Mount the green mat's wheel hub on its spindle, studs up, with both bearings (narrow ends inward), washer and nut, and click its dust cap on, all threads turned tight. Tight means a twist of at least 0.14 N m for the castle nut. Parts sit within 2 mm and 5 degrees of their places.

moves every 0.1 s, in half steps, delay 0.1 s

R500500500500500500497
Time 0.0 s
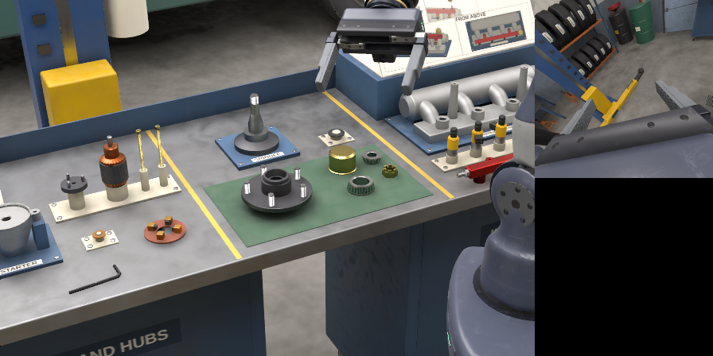C531 R527630520468541415409510540110e597578508

R500502506500504500500
R501508517503512500491
R501514530504520501500
R502518538506528500494
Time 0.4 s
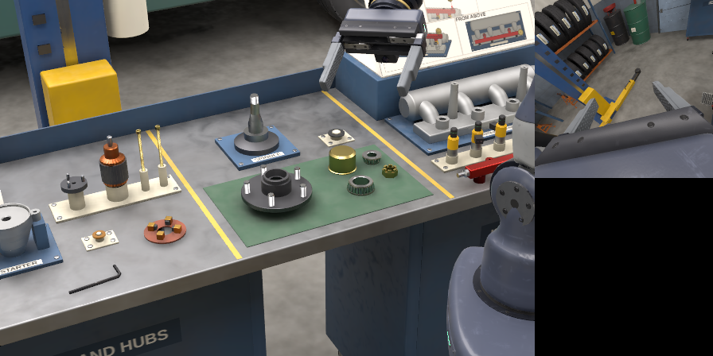C531 R527632523460543419412509547101e597578506

R502522544507532498500
R501522548507534498494
R500522550505534497500
R500524550505534497493
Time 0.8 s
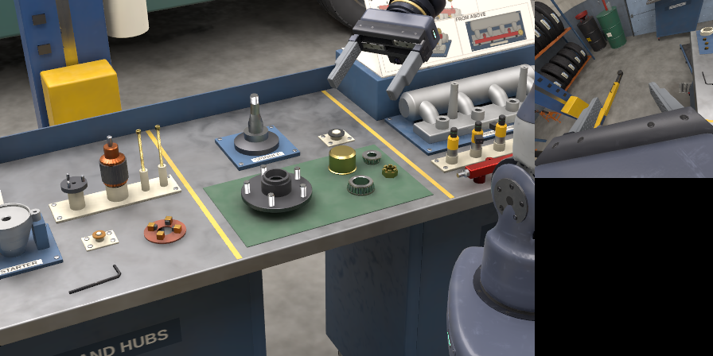C531 R527636534442547433427508568088e597579502

R503526549507536495500
R503524549507536495494
R501522548507534495500
R500522550507534495493
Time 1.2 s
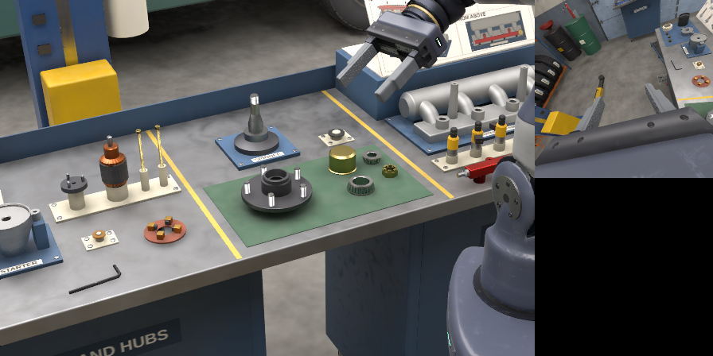C531 R528642545428551453448506585075e597580498

R503524549504534495500
R503524552504536495494
R503524549505536494500
R503524549505536494494
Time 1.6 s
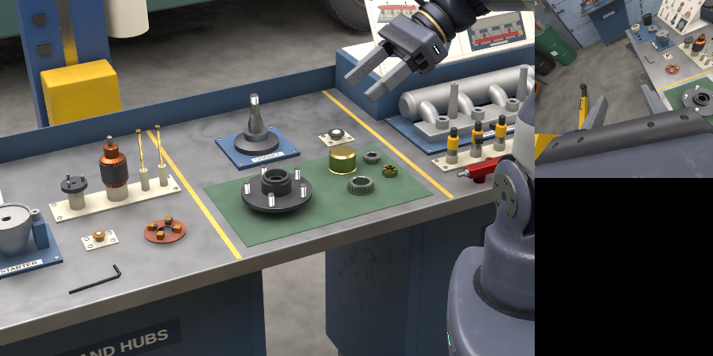C531 R529647556421555475473505596062e596580496

R503522549505534494500
R503522549504534493493
R503522549502536494500
R504524551502536494494
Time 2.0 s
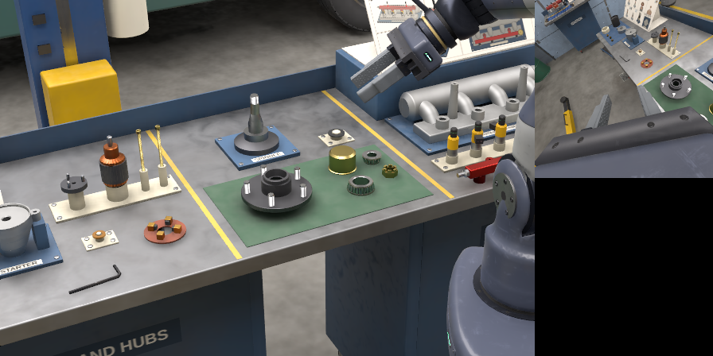C531 R530653568420560500503504600045e596580494

R504524551502536494500
R503522549501534493494
R503522549501534493500
R504522551501536493495
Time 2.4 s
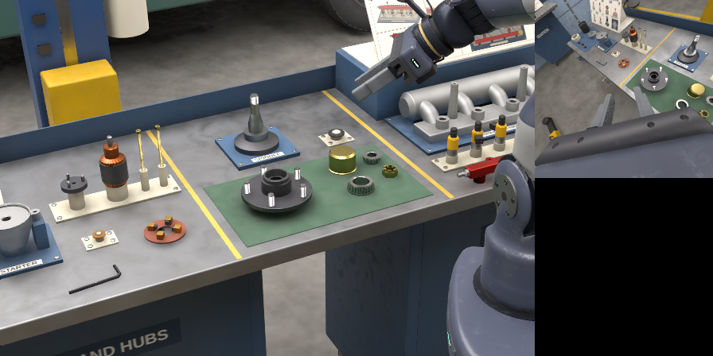C531 R531657577425563518526502597037e597580495

R504522545501532493500
R503518539500528494500
R503514531501522496500
R503510521503514497500
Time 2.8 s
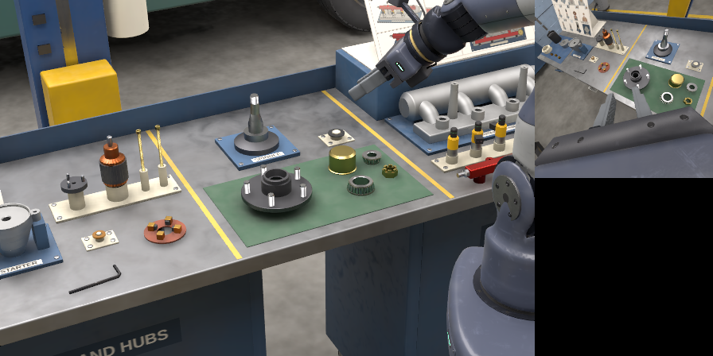C531 R531662586433566534546501589032e597580498

R501506511501508498500
R500502506500504500497
R502500501500502500497
R500500500
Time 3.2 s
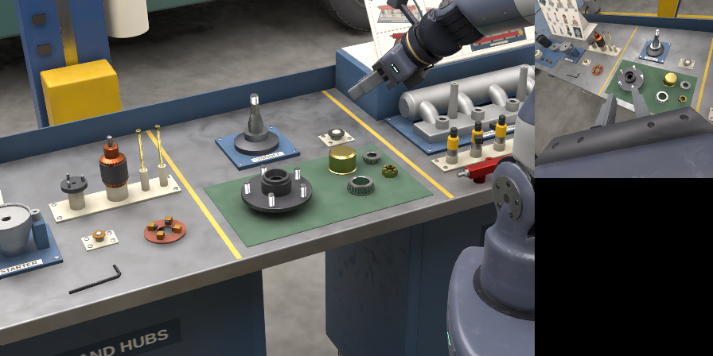C531 R532662588435567537549500587029e597580499

hold
hold
hold
B504496500
B513487500
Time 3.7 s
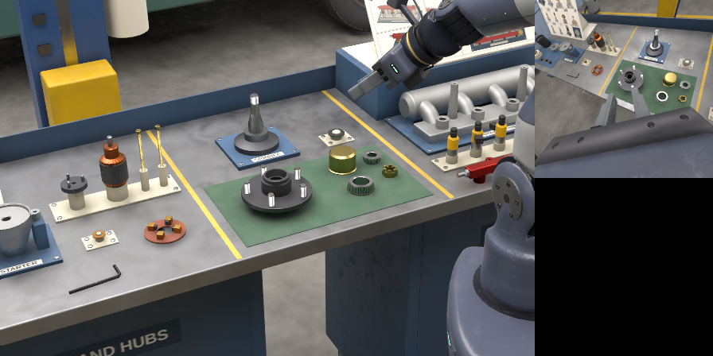C531 R531662588435566537549500587029e597580499

B523476500
B530469500
B531469500
B525475500
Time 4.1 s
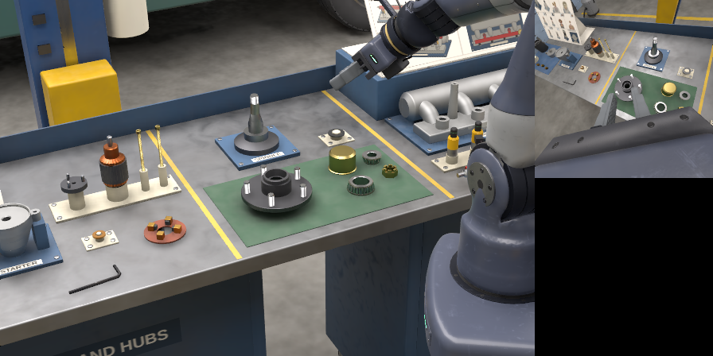C531 R520663604435567537549500587029e587580513

B514486500
hold
hold
hold
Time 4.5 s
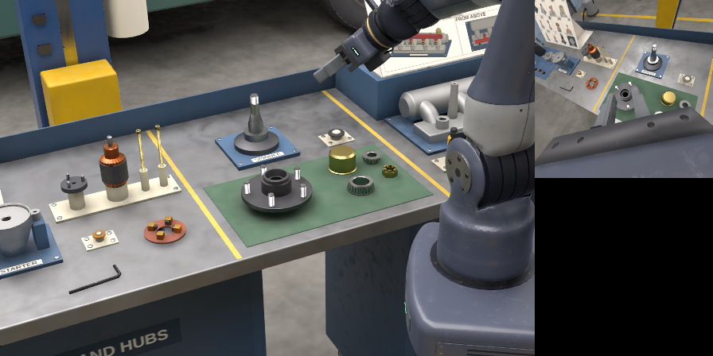C531 R519662605435567537549500587029e584580517

hold
R500504503
R505518504497498495500
R509536505493496486500
